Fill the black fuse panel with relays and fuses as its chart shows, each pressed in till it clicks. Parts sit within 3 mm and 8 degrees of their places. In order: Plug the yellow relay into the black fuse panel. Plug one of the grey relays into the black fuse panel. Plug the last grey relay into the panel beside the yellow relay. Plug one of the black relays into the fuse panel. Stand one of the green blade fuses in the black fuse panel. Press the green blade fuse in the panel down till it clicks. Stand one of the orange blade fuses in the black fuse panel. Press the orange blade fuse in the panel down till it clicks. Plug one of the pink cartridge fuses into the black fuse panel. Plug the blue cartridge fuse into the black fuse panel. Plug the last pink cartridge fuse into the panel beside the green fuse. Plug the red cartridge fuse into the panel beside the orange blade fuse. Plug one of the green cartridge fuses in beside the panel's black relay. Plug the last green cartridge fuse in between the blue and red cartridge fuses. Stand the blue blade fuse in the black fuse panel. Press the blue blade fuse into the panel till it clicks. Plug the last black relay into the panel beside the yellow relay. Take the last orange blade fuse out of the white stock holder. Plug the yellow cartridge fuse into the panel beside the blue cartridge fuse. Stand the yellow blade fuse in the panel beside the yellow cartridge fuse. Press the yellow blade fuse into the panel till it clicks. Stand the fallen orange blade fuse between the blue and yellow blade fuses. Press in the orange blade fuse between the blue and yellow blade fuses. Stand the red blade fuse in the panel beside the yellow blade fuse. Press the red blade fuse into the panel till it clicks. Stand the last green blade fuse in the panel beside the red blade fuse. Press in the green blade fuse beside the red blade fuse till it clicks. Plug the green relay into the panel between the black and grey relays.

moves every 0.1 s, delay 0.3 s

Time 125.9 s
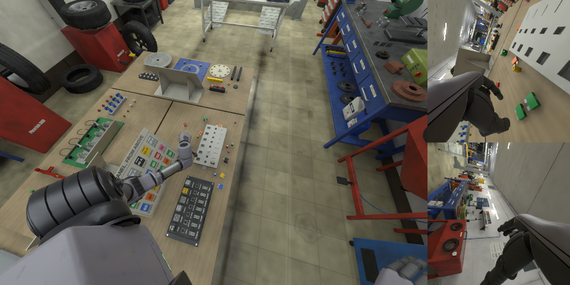C561 R627625217595530497519448584096t515488623i526605624m505606625r484606622l460602603e552624119 L448716372454586523475513404024t515481624i523427626m505457574r489460566l473463559e416650278

L501499499502500507500
hold
hold
hold
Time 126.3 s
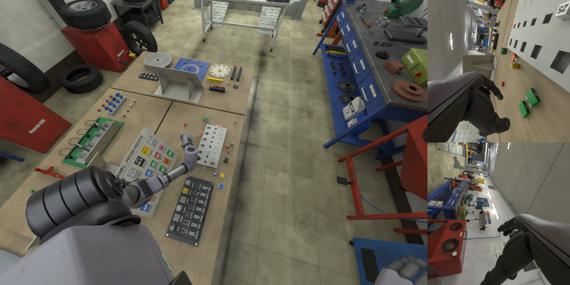C561 R627625217595530497519449584096t515488623i526605624m505606625r484606622l460602603e552624119 L449715371437572530472515405024t515481624i523427626m505457574r489460566l473463559e424652276

hold
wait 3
L499510499
L498519499500499500500
L499523499
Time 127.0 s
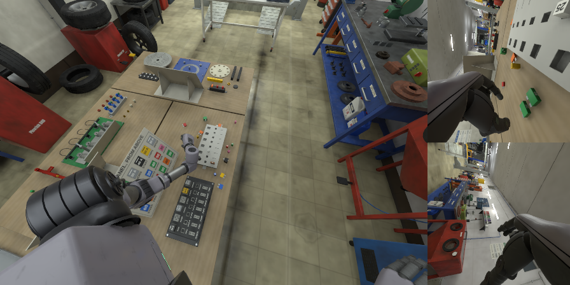C561 R627625217595530497519448584096t515488623i526605624m505606625r484606622l460602603e552623119 L449715372436571530471515405024t515481624i523427626m505457574r489460566l473463559e425653276

L500521500
L500518500
L500514500
L500509500
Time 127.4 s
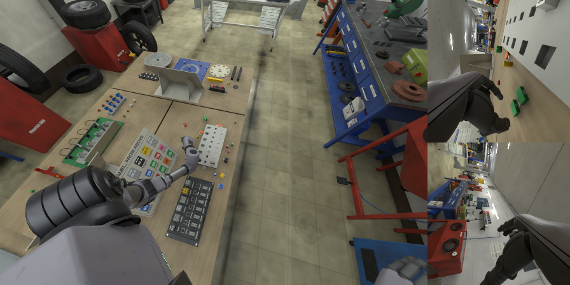C561 R627625217595530497519449584096t515488623i526605624m505606625r484606622l460602603e552623119 L449723371436570530472515405024t515481624i523427626m505457574r489460566l473463559e428653277

L500506500
hold
hold
Lt502498500i500501500
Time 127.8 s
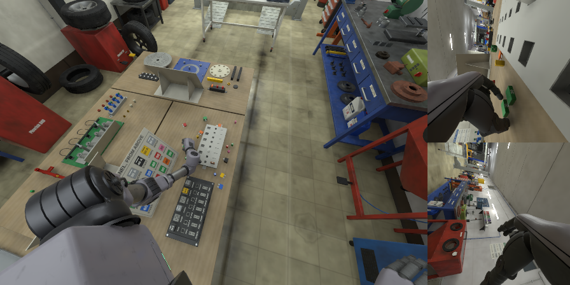C561 R627625217595530497519448584096t515488623i526605624m505606625r484606622l460602603e552624119 L449728371436570530472515405024t514480624i523427626m505457574r489460566l473463559e432653279

Lt502495500i500505500
hold
Lt502495500i499505500
Lt502495500i499505500
Li499505500
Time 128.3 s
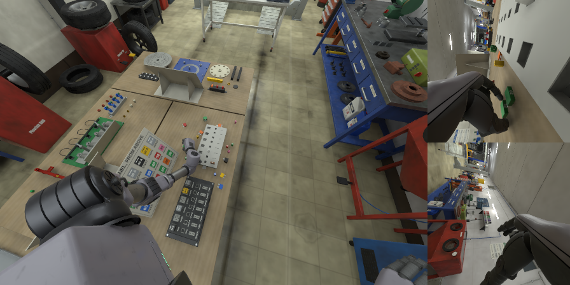C561 R627625217595530497519448584096t515488623i526605624m505606625r484606622l460602603e552624119 L449728371436571530472515405021t513479624i523430626m505457574r489460566l473463559e432653279

Lt502496500i500505500
Lt502499500i500502499
Lt502495499i500506498m500500499r500500499l500500499
Lt502490498i499510497m500500497r500500497l500500498
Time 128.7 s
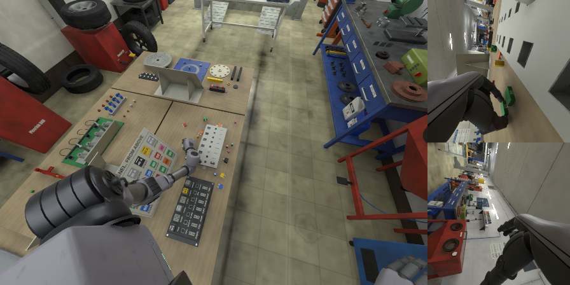C561 R627625217595530497519448584096t515488623i526605624m505606625r484606622l460602603e552624118 L449728372436571530472515405015t513476624i522434626m505457574r489460566l473463559e432653279

Lt502488498i499511497l500500497
L500499499m500500497r500500497
L500497499i499511497m500500497r500500497l500500498
L500493500t502491498i499510497m500500497l500500498
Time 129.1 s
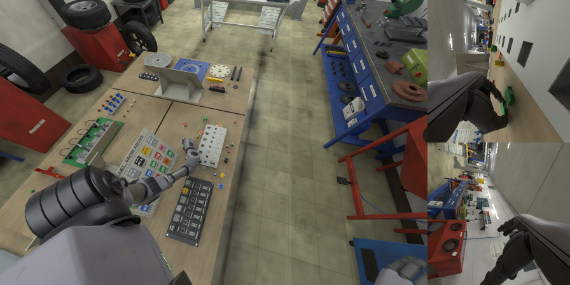C561 R627625217595530497519448584096t515488623i526605624m505606625r484606622l460602603e552623119 L449728372436571530472515405014t513475624i522436625m505457572r489460564l473463558e432653279

L500488500t502494499i500507499m500500497r500500497l500500498
L500484500t502495499i500505499m500500497r500499498l500499498
L499481500
L500481501m500499499r500499500l500499499
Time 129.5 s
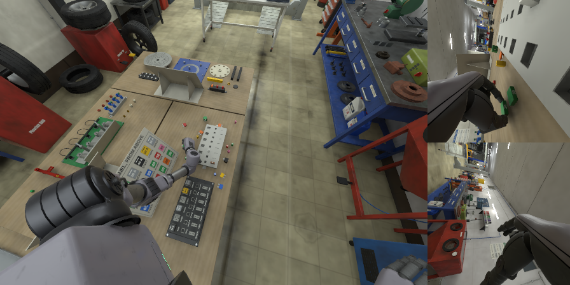C561 R627625217595530497519448584096t515488623i526605624m505606625r484606622l460602603e552623119 L449726371436571530472515405013t513474624i522436626m505457569r489460560l473463555e431653279

L500483500t501495499l500499500
L500490500
hold
hold
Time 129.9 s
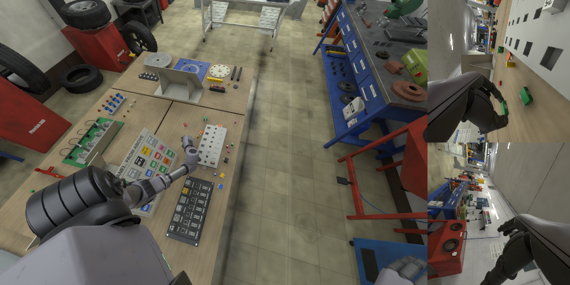C561 R627625217595530497519448584096t515488623i526605624m505606625r484606622l460602603e552623119 L449719371436571530472515405014t514475624i522435626m505456566r488459559l473462553e427653277

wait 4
L501500500
hold
hold
hold
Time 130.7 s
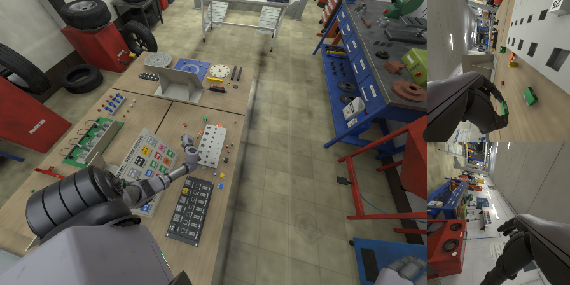C561 R627625217595530497519448584096t515488623i526605624m505606625r484606622l460602603e552623119 L449717371436571530472515405014t514475624i522435626m505456566r488459559l473461554e426653276

L503499493497502498500t500493498i500507498m500500501
L506497485493505496500t500489497i499511496m500500499r500499499l500500499
L509496477489507495500t501488497m500500498r500499498
L511494473487509494500t502487497i499512496m500500497l500499498
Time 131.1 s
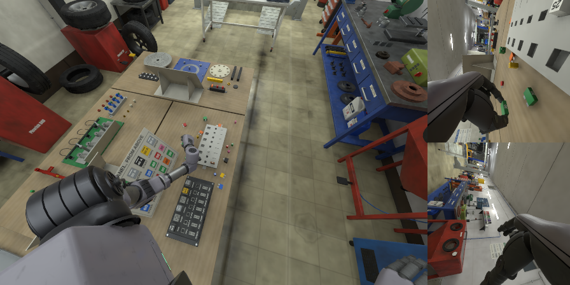C561 R627625217595530497519448584096t515488623i526605624m505606625r484606622l460602603e552623119 L449717371436571530472515405014t514475624i522435626m505456566r488459559l473461554e426653276

L513493471486510493500t503486497i499513496m500499498r500499498
L512494469485510492500t503484496i499515495
L512494469485510492500t504481495i499517494m500500499
L512493470485510493500t504479494i498520493m500500499l500500499
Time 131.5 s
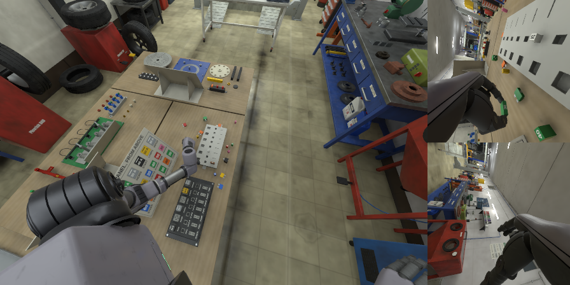C561 R627625217595530497519448584096t515488623i526605624m505606625r484606622l460602603e552623119 L453715363444579525464504407013t512474624i522436625m505456565r488458557l472461552e420652270

L512493470485510493500t505477493i498522491
L512494471485510493500t505474492i498525490
L512494470484510493500
L512493470484511492500t506475492
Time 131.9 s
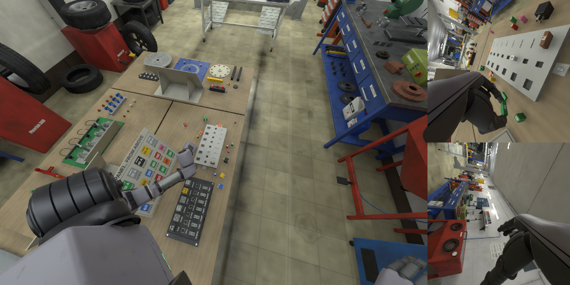C561 R627625217595530497519449584096t515488623i526605624m505606625r484606622l460602603e552623119 L459713348457589514448488415013t511473624i522437625m505455563r488457556l472460551e412651264

L512493470485511492500t507475492
L511494471485510493500
L512494470484511493500
L511494472485511493500
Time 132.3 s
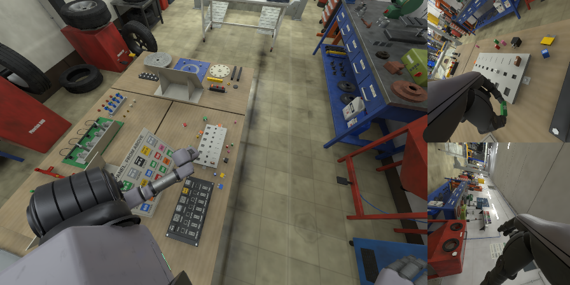C561 R627625217595530497519448584096t515488623i526605624m505606625r484606622l460602603e552623119 L465710335468595500434478428012t510473624i522437625m505455563r488457556l472460551e407648262

L511494471485511493500t508474492
L512494471485510493500
L511494471485510494500
L510494471485510494500
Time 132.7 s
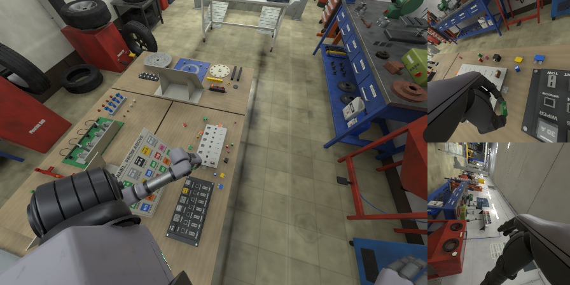C561 R627625217595530497519448584096t515488623i526605624m505606625r484606622l460602603e552623119 L470708321476596484421472446012t511473624i522437625m505455563r488457556l472460551e402646263

L510495471484511493500
L510496472484511493500
L510496472484511493500
L510497472485510493500
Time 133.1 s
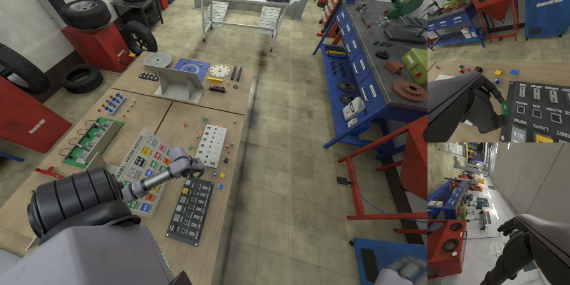C561 R627625217595530497519449584096t515488623i526605624m505606625r484606622l460602603e552623119 L475705308481593468411470465012t512473624i522437626m505455563r488457556l472460551e400645265

L509498473485510492500
L509500473485510492500
L508502473485510492500
L508506474485509493500
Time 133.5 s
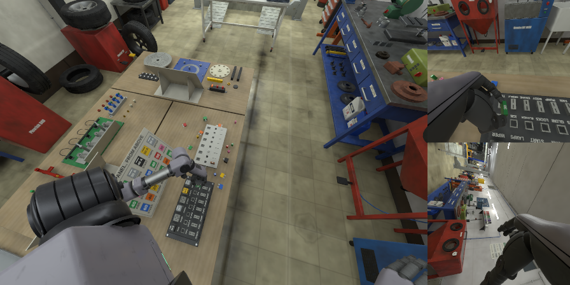C561 R627625217595530497519449584096t515488623i526605624m505606625r484606622l460602603e552624119 L479703296484586452404475486012t512473624i522437626m505455563r488457556l472460551e400645267

L507511477486509493500
L506516481488508494500
L503519488493504496500t508474491
L501518495497501499500
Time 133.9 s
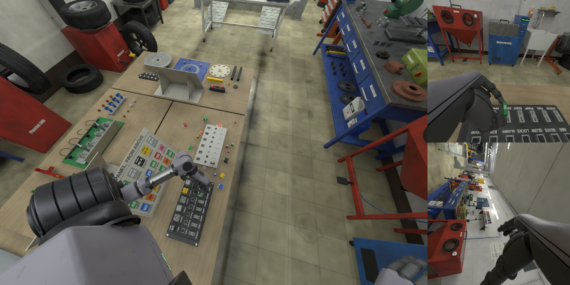C561 R627625217595530497519449584096t515488623i526605624m505606625r484606622l460602603e552624119 L483704284486576437401485504012t512473624i522437626m505455563r488457556l472460551e404647267

L499516500
L500512501t506481495i498518493
L500507500t505488497i499512496r500500499
Lt504488497
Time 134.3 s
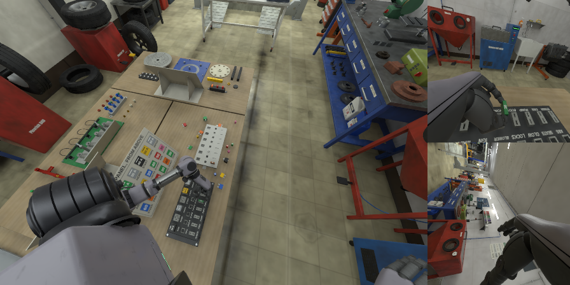C561 R627625217595530497519449584096t515488623i526605624m505606625r484606622l460602603e552624119 L484711279485571431401490511013t513473624i522436626m505455563r488457556l472460551e410650266

hold
Lt502488497
hold
hold
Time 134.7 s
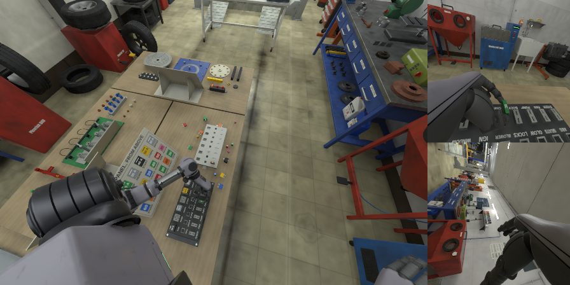C561 R627625217595530497519448584096t515488623i526605624m505606625r484606622l460602603e552623119 L484714279485571431401490511014t516474624i522436626m505455563r488457555l472460551e412650265

hold
L498500501500502499500t501487497
L496500502499503498500
L497501502
L499502501500501499500
L500503500
L500504500
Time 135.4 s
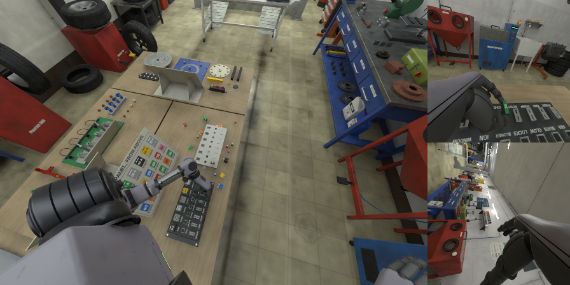C561 R627625217595530497519449584096t515488623i526605624m505606625r484606622l460602603e552623119 L483713279485571431401491513014t514474624i522436626m505455563r488457555l472460551e411650266

L500504500
L500505499
L499504498
L499503498t501486497i499513496r500500501
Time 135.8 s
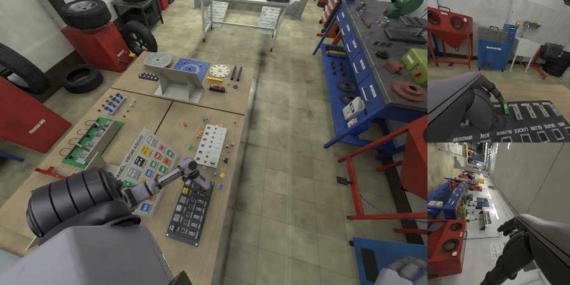C561 R627625217595530497519448584096t515488623i526605624m505606625r484606622l460602603e552623119 L483715280485571431401492514014t514474624i522436626m505455563r488457555l472460551e412650267

L499503498t501483496i499515495
Lt501481495i498518494
Lt502479493i498520492
Lt503476492i498522491
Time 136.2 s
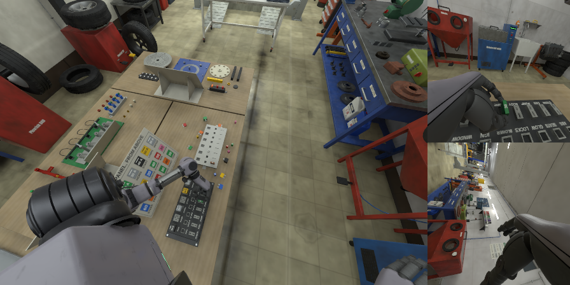C561 R627625217595530497519448584096t515488623i526605624m505606625r484606622l460602603e552624119 L483716279485571431401492514014t515474624i522436626m505455563r488457555l472460551e412650266

Lt504473491i498526489
L499502499t504472490i498526488
L499503499i498527488
L499504499t505472490
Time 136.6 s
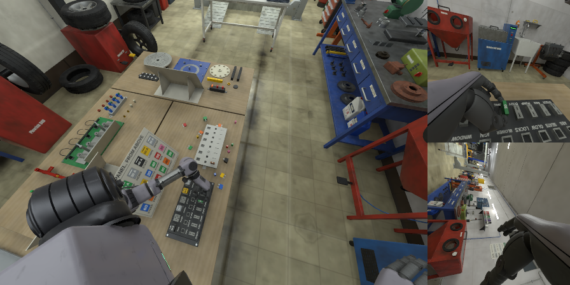C561 R627625217595530497519448584096t515488623i526605624m505606625r484606622l460602603e552624119 L483716279485571431401492514013t513473624i522437625m505455563r488457556l472460551e413651266

L498504499t503488496i499513494
L499503500t504487496i499513494
Lt502511505i501489505m500502512r500503510l501502509
Lt502508504i501493504
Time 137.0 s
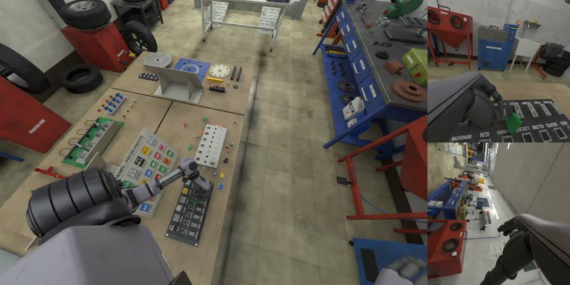C561 R627625217595530497519449584096t515488623i526605624m505606625r484606622l460602603e552623119 L483717279485571431401492514000t513457619i521451620m505455563r488457556l472460551e413651266

Lt501503503i500496503m500500509
Lt500497501i500502501
Lt500495500i500504500
Lt500495500i499505500
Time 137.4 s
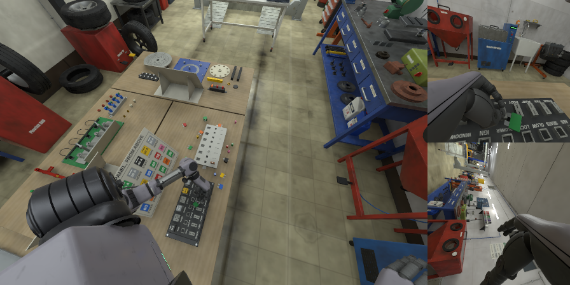C561 R627625217595530497519449584096t515488623i526605624m505606625r484606622l460602603e552623119 L482718279485571431401492514000t515464623i521445625m505457572r489460564l473462558e413651266

L500499500t501496499i500505499
L500496500t502485494i499515493m500500497r500500498l500500498
L499488500500501499500t503475489i498525487r500500497
L498481499502502498500t502484494i499515493m500500497r500500497l500500497
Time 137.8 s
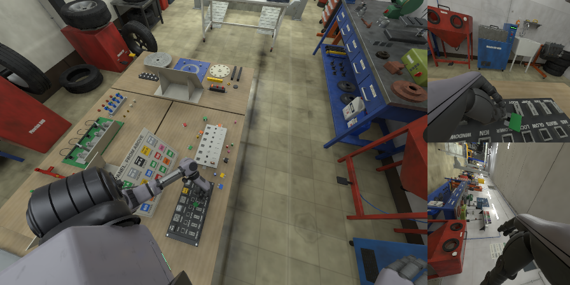C561 R627625217595530497519448584096t515488623i526605624m505606625r484606622l460602603e552623119 L482718279485571431401492514000t515460624i521447626m505456575r489460566l473462560e413651266

L497482497504505494500t502495498i499505498m500500497r500500497
L495487496506507490500t503500500i500501500l500500498
L494491496507509489500t502506501i500495501m500501500r500500499l500500501
L493493495508509489500t501516501i501484501m500500503r500500503l500500502
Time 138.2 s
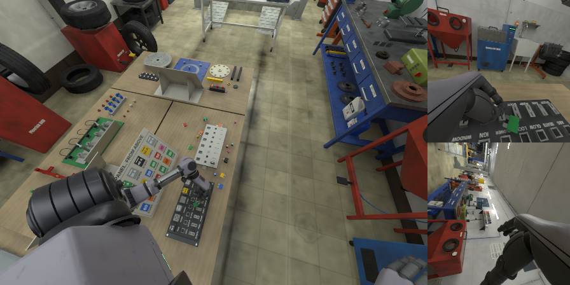C561 R627625217595530497519448584096t515488623i526605624m505606625r484606622l460602603e552623119 L482713279485572432401493515000t512456623i521451625m505456572r489460563l473462557e410650266

L493494495508509488500t501521500i502478500m500500504r500500505l500500503
L492495495508510488500
L493495495508510488500m500500502
L494496495508509488500i500498500l500500501
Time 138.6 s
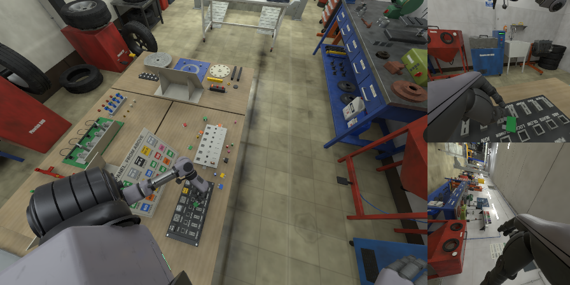C561 R627625217595530497519448584096t515488623i526605624m505606625r484606622l460602603e552623118 L480709278488580442404506527000t514464624i521444626m505457571r489460562l473462557e405647265

L493496495508509489500t501500501
L493496496507509490500i500501500
L495497497505506492500t500499500
L497498498504504495500
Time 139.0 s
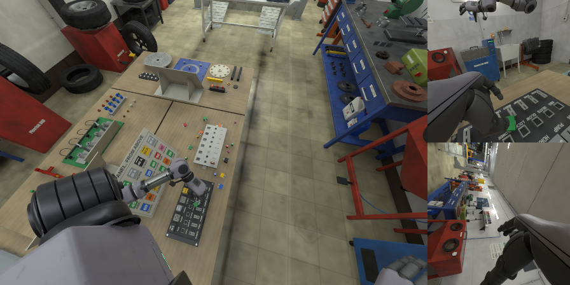C561 R627625217595530497519449584096t515488623i526605624m505606625r484606622l460602603e552623118 L477707276496588453411518541023t514480624i523427626m505457574r489460566l473462559e399644264

hold
L500500499500501499500
hold
L500500500500500500500
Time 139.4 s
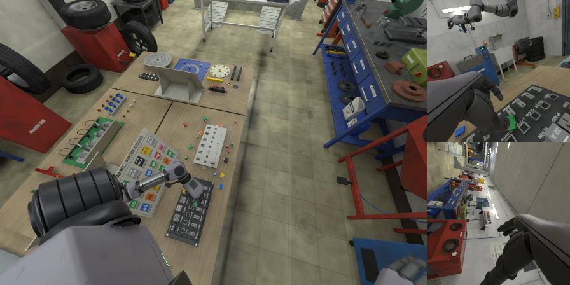C561 R627625217595530497519448584096t515488623i526605624m505606625r484606622l460602603e552623119 L475706275502592461418524552022t515479624i523428626m505457574r489460566l473462560e395642264

hold
hold
hold
hold
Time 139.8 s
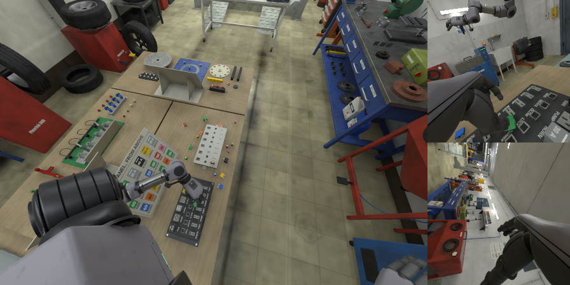C561 R627625217595530497519448584096t515488623i526605624m505606625r484606622l460602603e552623119 L475706275503592461418524552022t515479624i523428626m505457574r489460566l473462560e395642263

hold
L499500500
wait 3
L497510497502499499500
L494519493503499498500
L495524493
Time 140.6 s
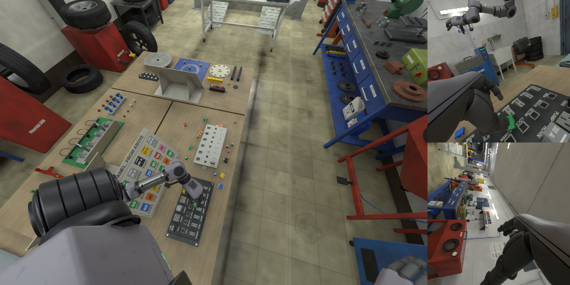C561 R627625217595530497519448584096t515488623i526605624m505606625r484606622l460602603e552623119 L475706275503592461418524552022t515479624i523428626m505457574r489460566l473462560e394642263

L498522498
L500517501
L500513500
L500508500
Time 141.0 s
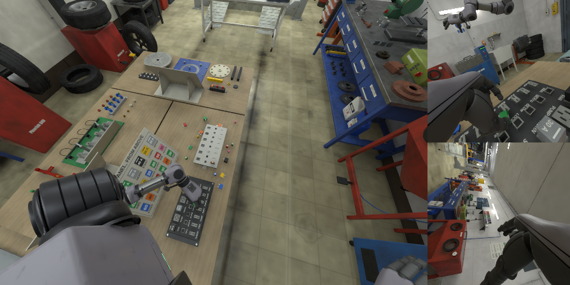C561 R627625217595530497519449584096t515488623i526605624m505606625r484606622l460602603e552623119 L473713273505593464418524552022t515479624i523428626m505457574r489460566l473462560e395642260

L500505500
hold
L500501500
Lt500500501i500502500
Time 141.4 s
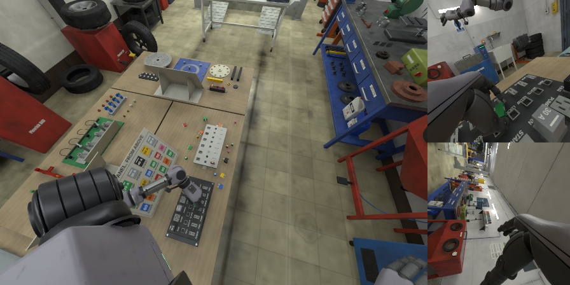C561 R627625217595530497519449584096t515488623i526605624m505606625r484606622l460602603e552623119 L473719273505593464418525552022t515479624i523428626m505457574r489460566l473462560e398644259

Lt500496501i500505500
Lt500496500i500505500
Lt500494500i500506500
Lt500494500i500506500
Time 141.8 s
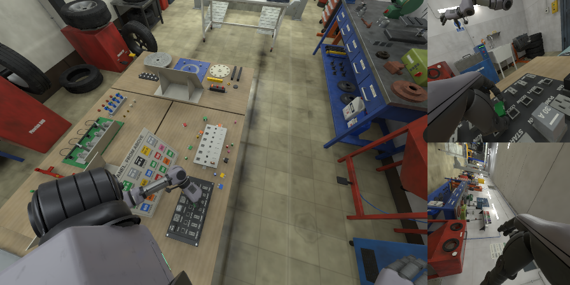C561 R627625217595530497519448584096t515488623i526605624m505606625r484606622l460602603e552623119 L473719273505593464418524552020t515478624i523429626m505457574r489460566l473462560e399644259

Lt500498499i500502499
Lt500494498i499506498m500500499r500500499l500500499
Lt501490497i499510497m500500497r500500497l500500497
Lt501488497i499511497
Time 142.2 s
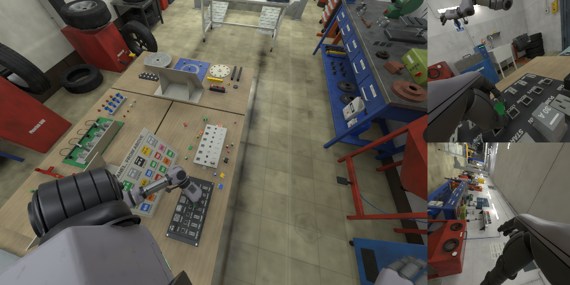C561 R627625217595530497519448584096t515488623i526605624m505606625r484606622l460602603e552623119 L473719273505593464418524552014t515474625i522434626m505457574r489460566l473462560e399644259

L500499500i499512497m500500497r500500497l500500498
L500497500m500500497r500500497l500500498
L500493500t503489498m500500497r500500497l500500498
L500489500m500500497r500500497l500500498
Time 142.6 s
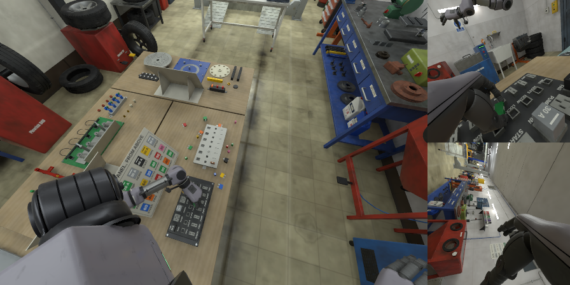C561 R627625217595530497519448584096t515488623i526605624m505606625r484606622l460602603e552623119 L473719273505593464418524552013t514473624i522434626m505456571r489460563l473462557e399644259

L500484500
L500481500m500500497r500499497l500499498
L500481500
L500484500m500500497r500499498l500499498
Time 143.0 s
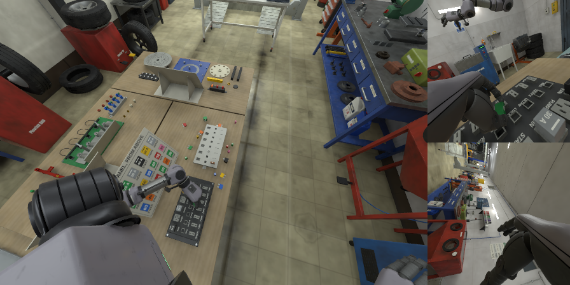C561 R627625217595530497519448584096t515488623i526605624m505606625r484606622l460602603e552623119 L473716273505593464418524552013t515473624i522435626m505456568r489460560l473462555e397644259

L500491500
Lm500499498r500499499l500499498
hold
L500500500
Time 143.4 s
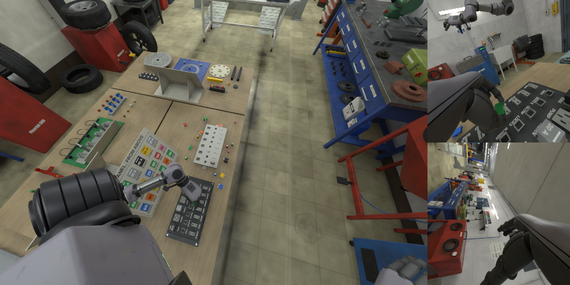C561 R627625217595530497519449584096t515488623i526605624m505606625r484606622l460602603e552623119 L473708273505593464418524552013t515473624i522435626m505456564r488459557l473461552e393641260

L500498500t502487497i499513496r500499499
L500487500t502486496i499514495
L498478500500501499500
L490480502502507498500
L481487504505513498500t503485496
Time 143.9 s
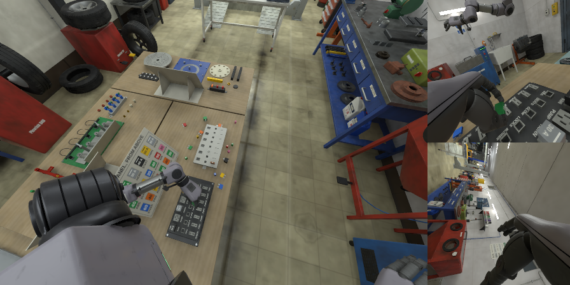C561 R627625217595530497519448584096t515488623i526605624m505606625r484606622l460602603e552623119 L473708273505593464418524552013t515473624i522435626m505455563r488458556l472460551e392640261

L476496505506516497500
L473503506506518497500
L473507506506518497500
L473508507506518497500
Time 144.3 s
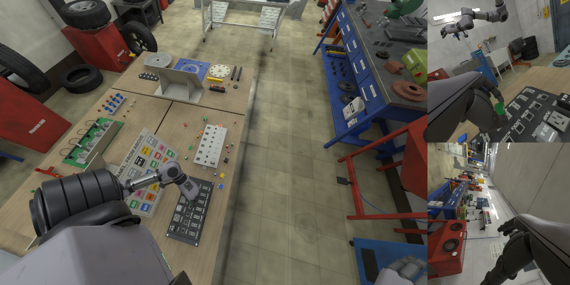C561 R627625217595530497519448584096t515488623i526605624m505606625r484606622l460602603e552623119 L470700274503594467424524560013t514473624i522435625m505455563r488457555l472460551e386635267

L472509507506518496500
L472510508506518496500
L473511509506518496500
L474511510506518497500
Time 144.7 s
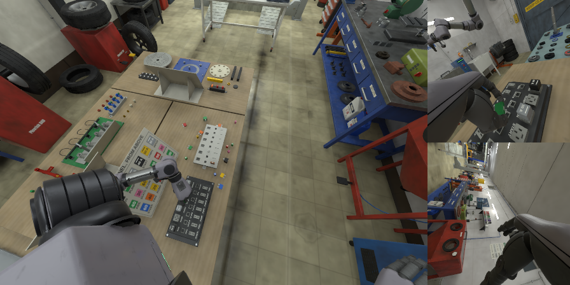C561 R627625217595530497519449584096t515488623i526605624m505606625r484606622l460602603e552623119 L458702277501597475443521580013t514473624i522435625m505455563r488457555l472460551e382631273

L475512511506518497500
L476514513506518496500
L479516516506518496500
L482518518506518496500
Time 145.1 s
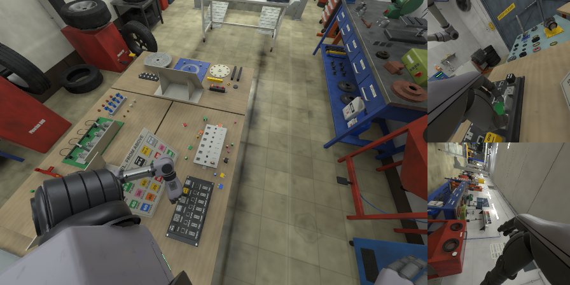C561 R627625217595530497519448584096t515488623i526605624m505606625r484606622l460602603e552623119 L447707281501599484467516593013t514473624i522435625m505455563r488457555l472460551e380628276

L485522517505517496500
L488524515505514496500t504485496
L492523510504509497500
L496520505502505499500
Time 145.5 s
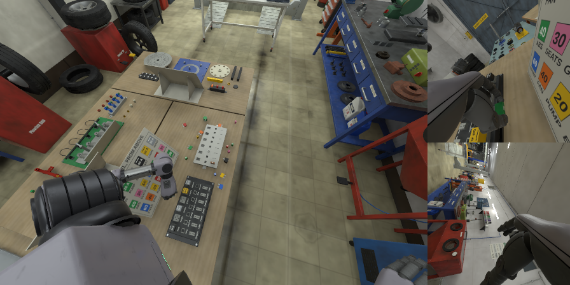C561 R627625217595530497519448584096t515488623i526605624m505606625r484606622l460602603e552623119 L437714288504600491494509599013t514473624i522435625m505455563r488457555l472460551e381629276

L499515501
L501512500
hold
L500502500
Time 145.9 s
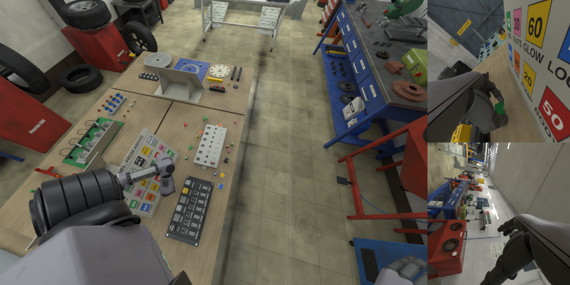C561 R627625217595530497519449584096t515488623i526605624m505606625r484606622l460602603e552623119 L434723292508600495509504599013t515473624i522435625m505455563r488457555l472460551e386634272

hold
hold
hold
hold
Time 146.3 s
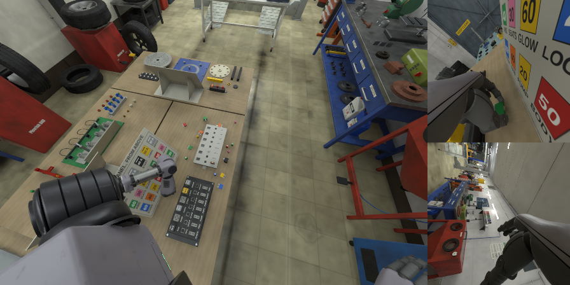C561 R627625217595530497519448584096t515488623i526605624m505606625r484606622l460602603e552623119 L434726292507600495510504599013t515473624i522435625m505455563r488457555l472460551e389637271

hold
L500501500
L501503501
L501505501
L500505501
L499505500
L500505500
